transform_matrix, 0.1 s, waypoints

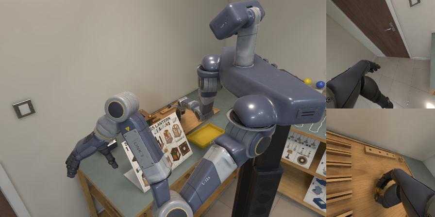R 165 -754 38, 0 0 -100, 4 -100 0, 18, tips 15 29 124, 23 62 125, 7 63 125, -10 41 58, -21 40 53. L 535 209 504, 0 0 -100, -100 0 0, 96, tips 15 12 123, 21 -106 124, 4 -106 125, -13 -107 122, -28 -104 102. Base. Camera 338 689 963, -3 -87 -49, -100 6 -4
right matrix: 0.999 0.038 -0.004 0.165 0.038 -0.999 0.002 -0.754 -0.004 -0.002 -1.000 0.038; gripper: 0.018; thumb: 0.015 0.029 0.124; index: 0.023 0.062 0.125; middle: 0.007 0.063 0.125; ring: -0.010 0.041 0.058; little: -0.021 0.040 0.053
left matrix: 0.000 -1.000 -0.002 0.535 -1.000 0.000 0.001 0.209 -0.001 0.002 -1.000 0.504; gripper: 0.096; thumb: 0.015 0.012 0.123; index: 0.021 -0.106 0.124; middle: 0.004 -0.106 0.125; ring: -0.013 -0.107 0.122; little: -0.028 -0.104 0.102
base: 0.000 0.000 0.000

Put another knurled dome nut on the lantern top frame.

right matrix: 0.999 0.036 -0.002 0.171 0.036 -0.999 0.001 -0.750 -0.002 -0.001 -1.000 0.059; gripper: 0.004; thumb: 0.016 0.038 0.122; index: 0.023 0.057 0.123; middle: 0.006 0.058 0.124; ring: -0.010 0.041 0.057; little: -0.021 0.040 0.052
left matrix: 0.000 -1.000 -0.001 0.535 -1.000 0.000 0.000 0.210 0.000 0.001 -1.000 0.504
